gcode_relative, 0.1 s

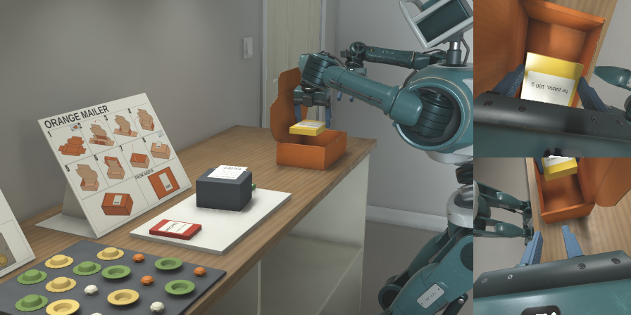R 418 -364 177, 0 71 -71, 100 0 -1, 35. L 465 -144 125, 0 -26 -96, -100 2 0, 90. Base. Camera -137 1731 548, 41 -87 -27, -90 -43 0

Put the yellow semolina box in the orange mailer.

T2 G91 G1 X-0.3 Y-4.3 Z0.8 A0.0 B0.0 C0.0 S79.7
